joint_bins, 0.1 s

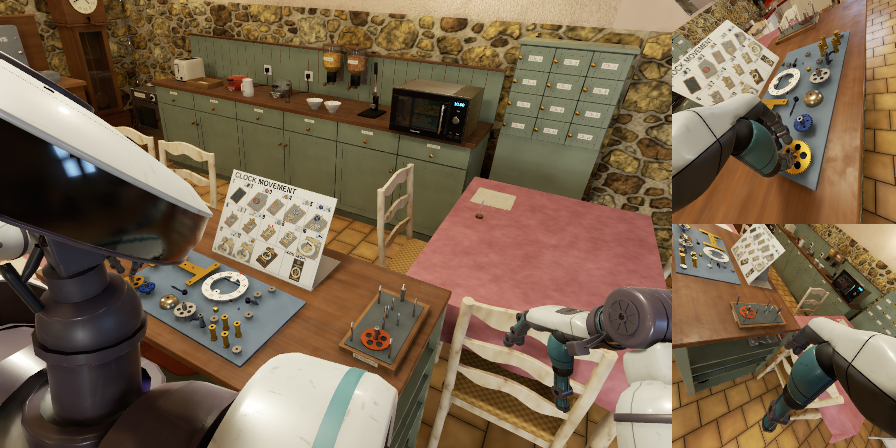R joints 10 55 26 124 75 -89 -10, 495 -455 251, 0 0 -100, 87 50 -1, 119, tips 21 -14 152, 30 130 154, 6 130 155. L joints 60 66 -48 60 111 -73 -80, 665 642 75, 0 1 -100, -48 88 1, 15, tips 21 -41 153, 34 -76 154, 9 -76 154. Torso joints 542. Base. Camera -108 -245 837, 83 25 -50, 30 -95 3

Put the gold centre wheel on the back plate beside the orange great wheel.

128 128 128 128 128 128 128 255 128 128 128 128 128 128 128 128 128 127 127 128 127 128 129 127 33 128 128 128 128 128 128 128 128 128 128 128 128 128
